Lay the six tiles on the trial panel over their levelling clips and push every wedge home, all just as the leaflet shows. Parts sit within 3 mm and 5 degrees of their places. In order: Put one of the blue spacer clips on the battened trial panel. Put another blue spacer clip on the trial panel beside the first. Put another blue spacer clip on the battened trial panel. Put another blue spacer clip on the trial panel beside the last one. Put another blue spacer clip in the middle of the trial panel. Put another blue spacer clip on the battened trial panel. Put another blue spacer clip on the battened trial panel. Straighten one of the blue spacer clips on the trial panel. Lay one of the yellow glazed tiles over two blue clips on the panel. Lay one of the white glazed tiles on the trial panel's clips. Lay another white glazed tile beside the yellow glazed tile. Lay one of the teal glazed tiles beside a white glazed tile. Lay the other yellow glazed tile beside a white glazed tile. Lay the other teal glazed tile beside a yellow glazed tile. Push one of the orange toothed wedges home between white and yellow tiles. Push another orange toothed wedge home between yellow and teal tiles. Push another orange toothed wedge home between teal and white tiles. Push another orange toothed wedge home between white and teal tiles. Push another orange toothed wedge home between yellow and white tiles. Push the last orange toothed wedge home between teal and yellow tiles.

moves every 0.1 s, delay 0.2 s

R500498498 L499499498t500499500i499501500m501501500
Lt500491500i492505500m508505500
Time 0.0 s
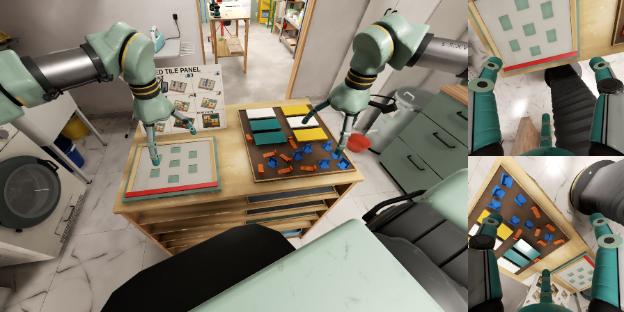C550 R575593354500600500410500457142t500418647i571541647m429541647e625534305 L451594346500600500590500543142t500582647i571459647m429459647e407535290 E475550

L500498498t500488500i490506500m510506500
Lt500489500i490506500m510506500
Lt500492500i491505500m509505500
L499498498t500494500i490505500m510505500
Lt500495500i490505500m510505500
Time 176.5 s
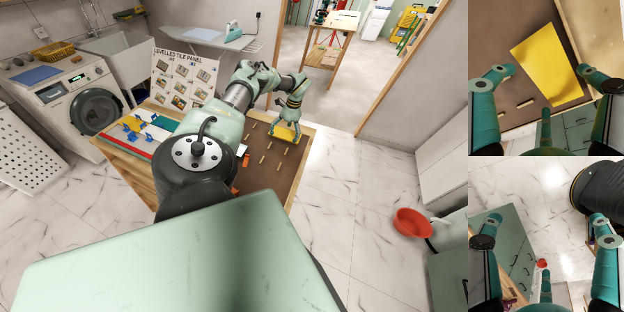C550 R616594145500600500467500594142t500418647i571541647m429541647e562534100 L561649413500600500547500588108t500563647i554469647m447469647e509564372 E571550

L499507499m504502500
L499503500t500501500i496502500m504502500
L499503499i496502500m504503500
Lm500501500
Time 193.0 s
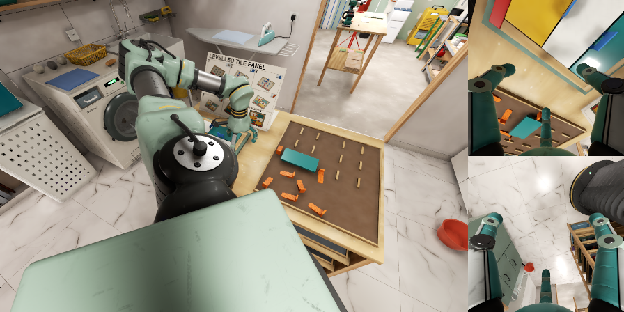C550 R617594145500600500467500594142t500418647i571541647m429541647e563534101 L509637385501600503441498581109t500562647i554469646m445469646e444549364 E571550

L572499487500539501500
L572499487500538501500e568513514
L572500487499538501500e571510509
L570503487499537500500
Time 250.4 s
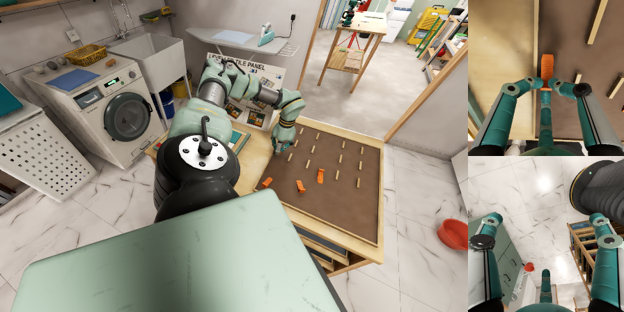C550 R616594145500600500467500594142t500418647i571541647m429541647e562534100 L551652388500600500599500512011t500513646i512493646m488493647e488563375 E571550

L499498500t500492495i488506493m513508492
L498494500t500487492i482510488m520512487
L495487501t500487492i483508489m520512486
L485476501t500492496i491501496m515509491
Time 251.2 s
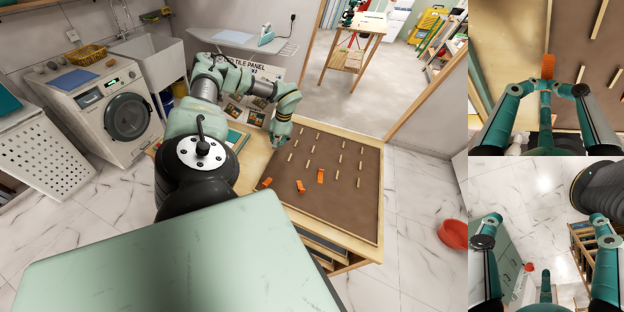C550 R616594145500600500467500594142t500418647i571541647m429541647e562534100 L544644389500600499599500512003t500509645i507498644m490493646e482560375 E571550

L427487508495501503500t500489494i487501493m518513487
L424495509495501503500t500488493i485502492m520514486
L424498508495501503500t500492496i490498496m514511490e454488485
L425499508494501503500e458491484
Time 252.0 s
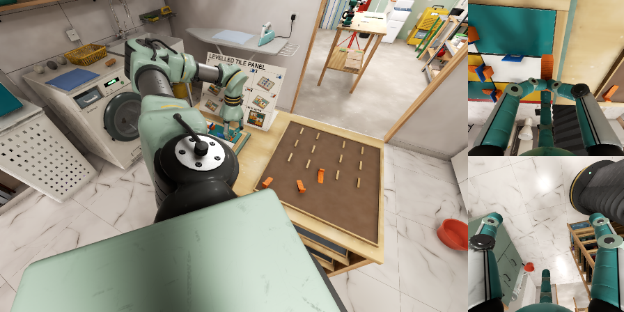C550 R617594145500600500467500594142t500418647i571541647m429541647e562534101 L497636394494599487599507510003t500508645i507498644m490494646e447549366 E571550

L474501502499500502500
L487500501
Lt499493496i491497497m516513489
hold
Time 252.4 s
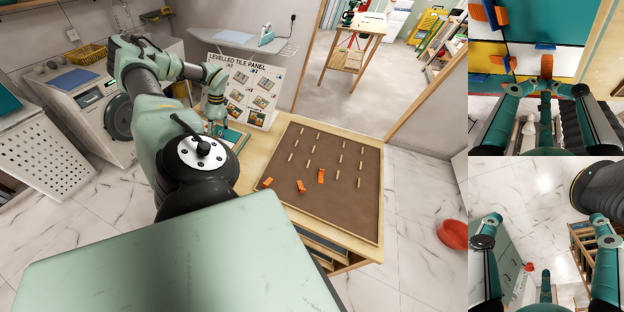C550 R617594145500600500467500594142t500418647i571541647m429541647e563534101 L480636396492598484599510509003t500508645i507497644m490494646e440546362 E571550

hold
hold
Lt499493496i491496497m516514488
hold
hold
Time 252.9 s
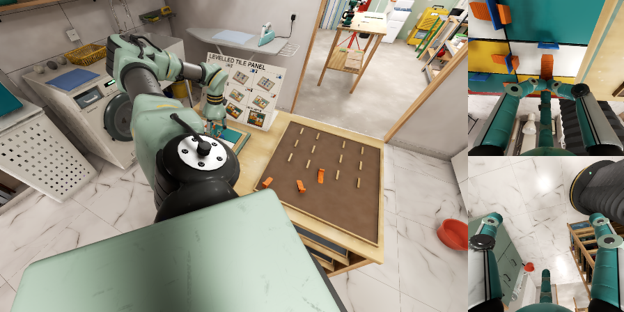C550 R617594145500600500467500594142t500418647i571541647m429541647e563534101 L479636396491598484599511509003t500508645i507497644m490494646e440546362 E571550

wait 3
L500499499
hold
Lt499493497i492495498
hold
hold
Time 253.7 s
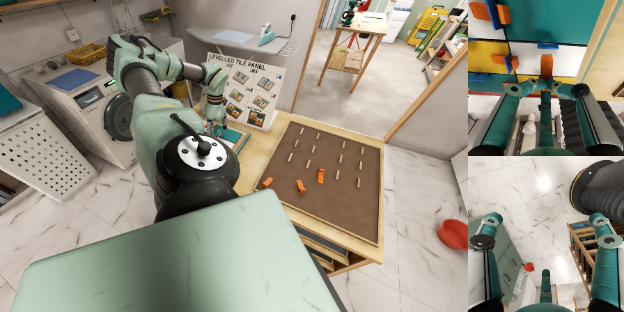C550 R617594145500600500467500594142t500418647i571541647m429541647e563534101 L479636396491598484599511509003t500508645i507497644m490494646e440546362 E571550

L499505499499501500500t499493496i492496498
L500511500499502500500
L500516500
L499515500
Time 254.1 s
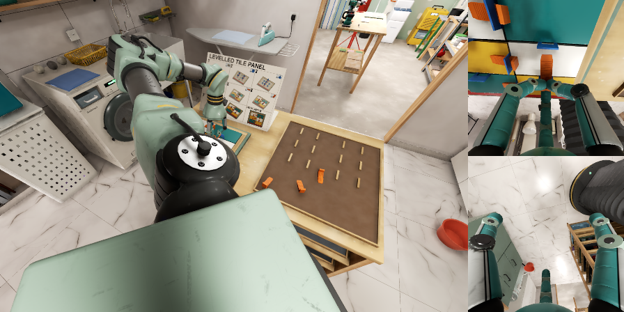C550 R617594145500600500467500594142t500418647i571541647m429541647e563534101 L479637396491598484599511509003t500508645i507497645m489494646e440546362 E571550

L499512500
L499509500t499493496i493496498m516515487
L500505500t499493496
L500502500t499493496
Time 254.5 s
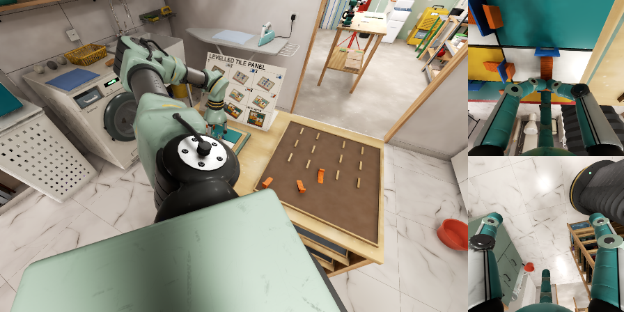C550 R617594145500600500467500594142t500418647i571541647m429541647e562534101 L479643396491598483599511507003t500508645i507497645m489494646e443548363 E571550

L500500500t499493496
L501499501t499493496
L501499503t499493497
L502500504501500499500t499493497
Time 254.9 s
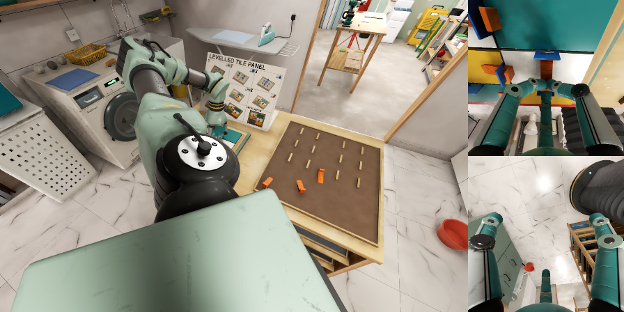C550 R617594145500600500467500594142t500418647i571541647m429541647e563534101 L479644397491598483599511507003t500509645i507497645m489494646e444548364 E571550

L503501506503500498500t499493496
L504502507505500497500t499493496
L504503508507500496500t499493496
L503504507507500496500t499493496m516514488
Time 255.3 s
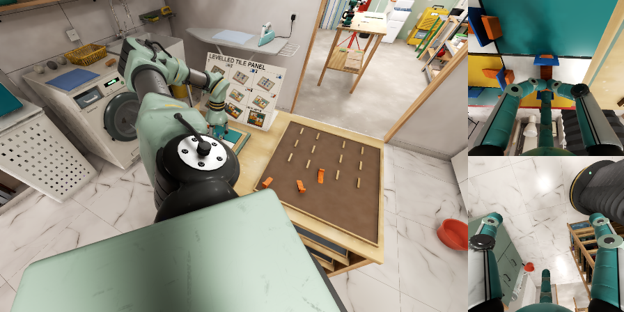C550 R617594145500600500467500594142t500418647i571541647m429541647e562534101 L480645398492598484599510507003t500509645i507497645m489494646e445549365 E571550

L502503506506500497500t499493496
L502502505t499495497i496499498m513511491
Lt500498499i498499499m505504497
L500499500501501499500t500501500i501499500m499500500
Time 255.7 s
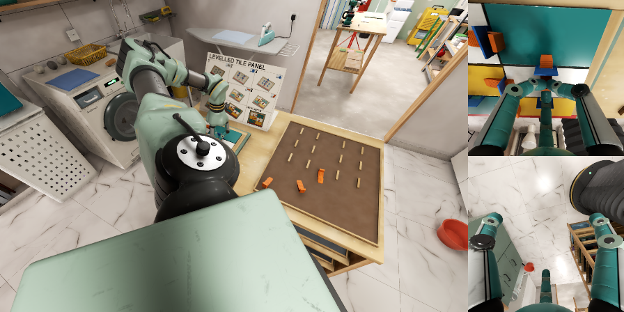C550 R617594145500600500467500594142t500418647i571541647m429541647e563534101 L482647402496600493600505508003t500509645i507497645m489494646e444549364 E571550

L499497499504502498500t500502500i502498500m498499500e490501495
L499496498507503496500t500504500i503498500m497499499
L499496499506503496500t500505500i504497500m497499499
Lt500514501i512492502m489494500
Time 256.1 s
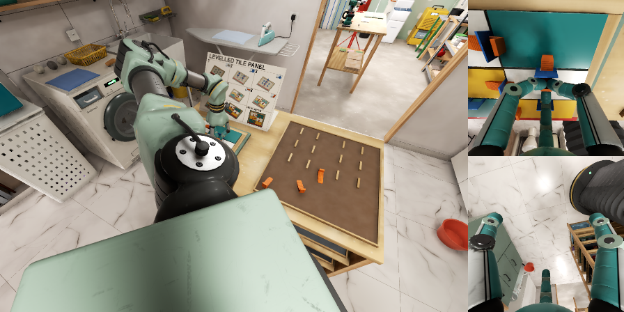C550 R617594145500600500467500594142t500418647i571541647m429541647e562534101 L482647402497600496600503507007t500510645i509497644m487493647e443549364 E571550

L499498499t500520501i518488502m484490501
Lt500517501i516490502m487492501
hold
Lt500504500i505497500
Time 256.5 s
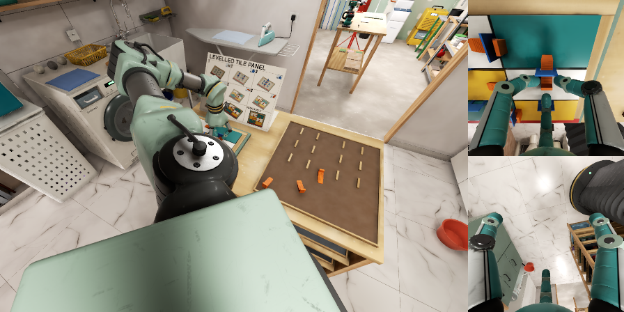C550 R617594146500600500467500594142t500418647i571541647m429541647e563534101 L483646403500600500600500504030t500523646i518490646m479488646e440549362 E571550

hold
Li501499500
hold
hold
L498499499
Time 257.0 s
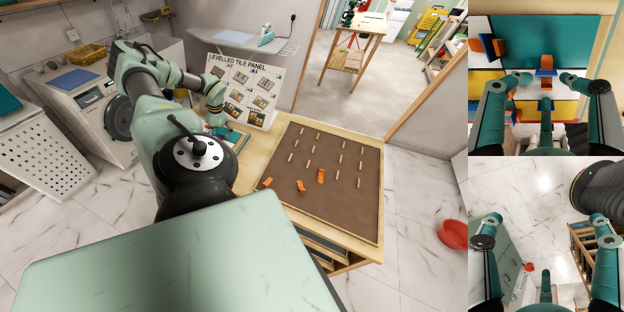C550 R617594145500600500467500594142t500418647i571541647m429541647e563534101 L482646402500600500600500504051t500534646i529484646m471484647e439549362 E571550

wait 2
L504500505
L509502511
L511504515
L509504515
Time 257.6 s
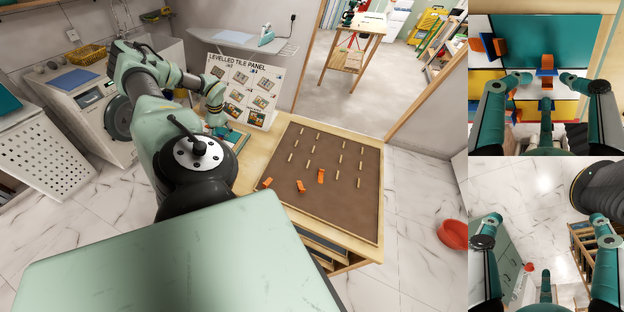C550 R617594145500600500467500594142t500418647i571541647m429541647e563534101 L482646403500600500600500504051t500534646i529483647m471484647e440549362 E571550

L506502512
L503500509
L501499504
L500498502
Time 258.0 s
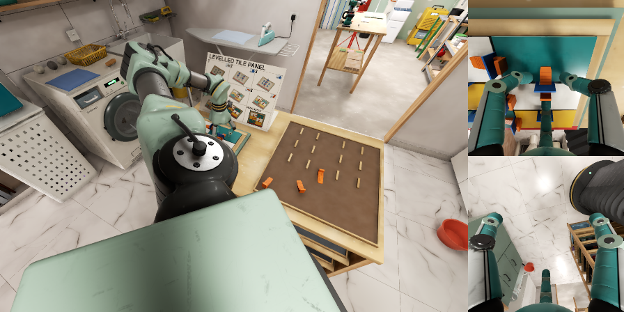C550 R617594145500600500467500594142t500418647i571541647m429541647e562534101 L486648408500600500600500504051t500534646i529483647m471484647e445551365 E571550

hold
hold
hold
hold
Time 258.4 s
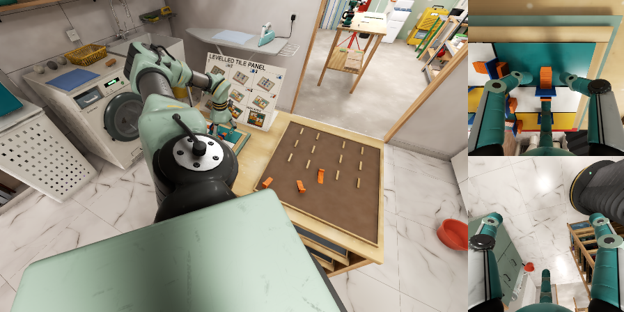C550 R617594145500600500467500594142t500418647i571541647m429541647e563534101 L487648410500600500600500504051t500534646i529483647m471484647e447551366 E571550

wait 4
L498495499
L498491498
L499488497
L501488495
L506485489500501500500
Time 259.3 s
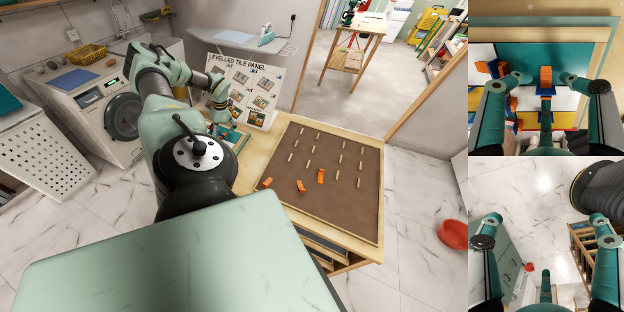C550 R617594145500600500467500594142t500418647i571541647m429541647e562534101 L486647410500600500600500504051t500534646i529483647m471484647e446551365 E571550

L512483481500502500500t500496500i497502500m504502500
L520485469500503500500t500488500i490506500m511506500
L527490460500504500500i490506500e496499498
L534495450500505500500t500494500i495503500m504502500e502502501
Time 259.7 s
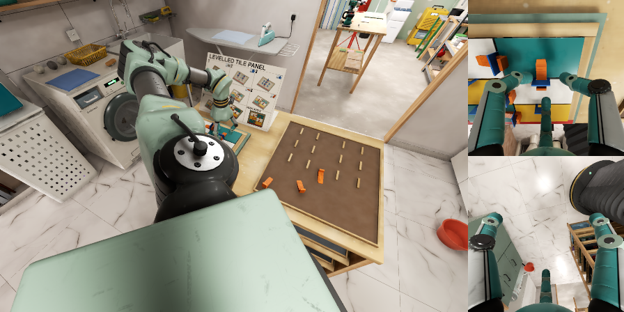C550 R617594145500600500467500594142t500418647i571541647m429541647e563534101 L488642406500600500600500503050t500533646i528484647m471484647e443549364 E571550

L538497445500506500500t500496499i494503498m506503498e507504504
L539498442500506500500t500497500i497502500m503502500
L540498442500506500500t500498500i497502499m504502499
L539499442499506500500t500495498i494503497m506504497
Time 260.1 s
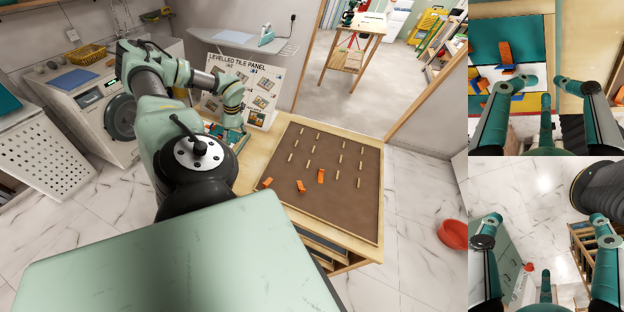C550 R617594145500600500467500594142t500418647i571541647m429541647e563534101 L500640390500600500600500497030t500523646i520489646m480488647e443549364 E571550

L540499442499506500500t500499500i499500500m501501500
L538500442499506500500t500497499i496502499m504502499
L538501444500506499500t500502501i502499501m498499501
L533506451500505499500t500497499i497502499m504502499
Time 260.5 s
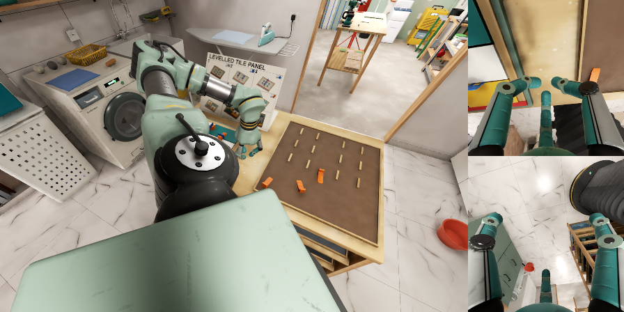C550 R617594145500600500467500594142t500418647i571541647m429541647e562534101 L515640369499600500599501490018t500518645i515491644m486492645e451551368 E571550

L526510459499504500500t500501501i502499501m497498501
L518512471499503500500t500501501
L511510481i503499502
L505506491i502499501m498499501
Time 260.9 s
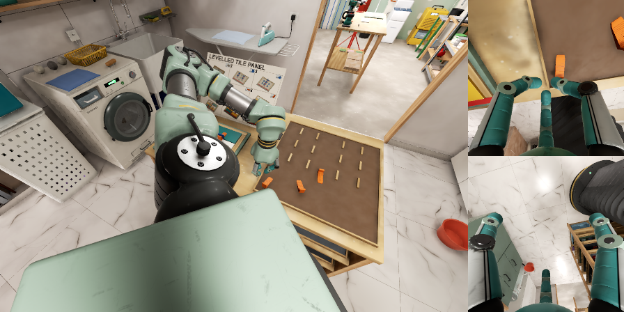C550 R617594145500600500467500594142t500418647i571541647m429541647e562534101 L528642351500600500599500483017t500517645i514492645m487492645e466556373 E571550

L501501497500501500500
hold
hold
L499499500
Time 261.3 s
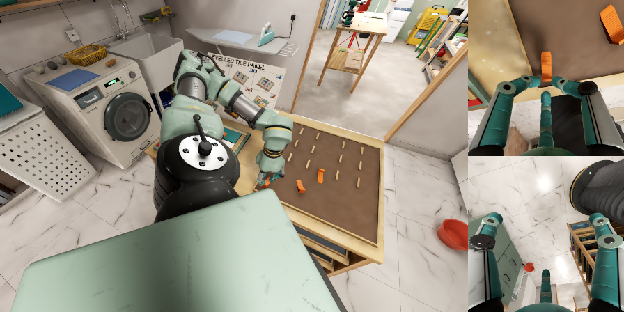C550 R616594145500600500467500594142t500418647i571541647m429541647e562534101 L531645346500600500598500481023t500519646i517490646m483490646e472559374 E571550

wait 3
L499499500
hold
hold
L499509499500498499500
L499518498500496499500t500496500i497502500m504502500
L498521498t500495500i496502500
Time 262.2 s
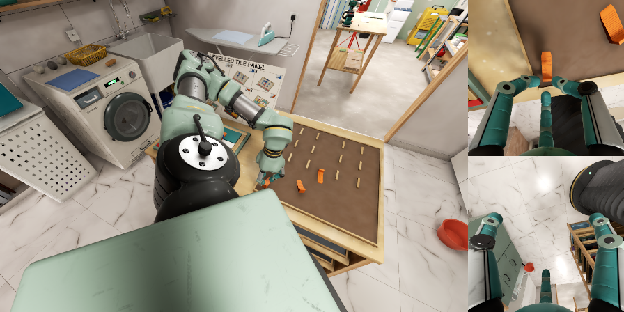C550 R616594145500600500467500594142t500418647i571541647m429541647e562534101 L531645346500600500598500481023t500519646i517490646m483490647e472559374 E571550

L499516499t500495500i496502500m504503500
L499509499t500495500i496502500m504503500
L499503499500500500500t500495500i496502500m504503500
Lt500495500i496502500m505502500
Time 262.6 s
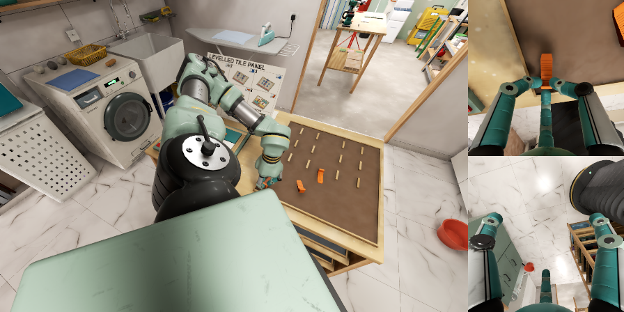C550 R616594145500600500467500594142t500418647i571541647m429541647e562534101 L531652345500600500599500484014t500514647i514492647m487492647e474561374 E571550

Lt500499500i495503500m501500500
L499499500t500495497i493504496m508504495
L499499500t500489494i486508491m516509490
L498495501t500485491i482509487m522513485
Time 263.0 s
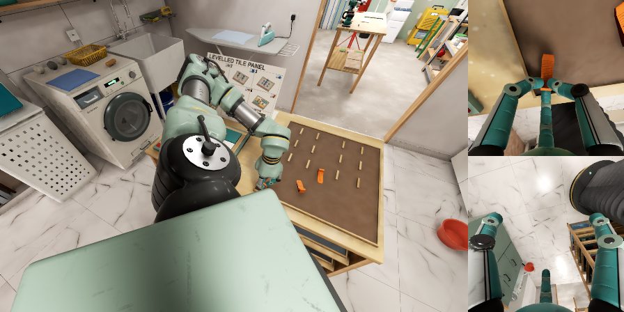C550 R616594145500600500467500594142t500418647i571541647m429541647e562534101 L531652345500600500599500484009t500511647i511494647m488493648e475561374 E571550

L496488502t500489494i487504492m518512488
L489477508500499500500t500492496i491501496m514511491
L480469516499498500500i491500496
L467465526498497501500m514512490
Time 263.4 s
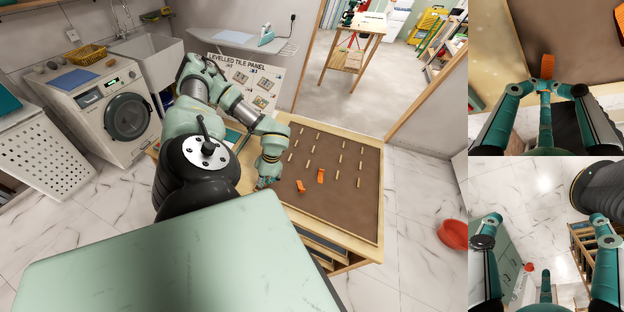C550 R616594145500600500467500594142t500418647i571541647m429541647e562534101 L530650346500600500599500484002t500508645i507498644m490493646e474560374 E571550

Re501498501 L457467534498496502500i490499495e442479483
L449476541497496502500
L445486544497495502500t500491495i489499495m515513489
L442494546497495502500t500492496i490499496m514513490
